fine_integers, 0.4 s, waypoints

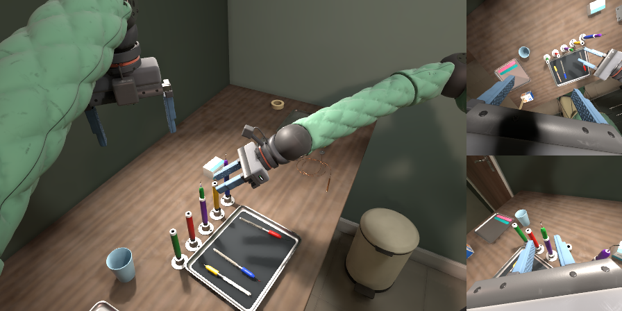R 611 398 184, 15 85 -50, 99 -17 0, 38. L 542 561 425, 0 0 -100, 0 -100 0, 110. Camera 66 532 731, 74 -23 -63, -31 -95 -2
61097,39836,18420,-17417,-14644,-10055,3809,54243,56055,42547,31411,26,-40,11000

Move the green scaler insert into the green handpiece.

61174,40363,18191,-17428,-14612,-10088,3809,54138,55997,42649,31417,31,-9,11000
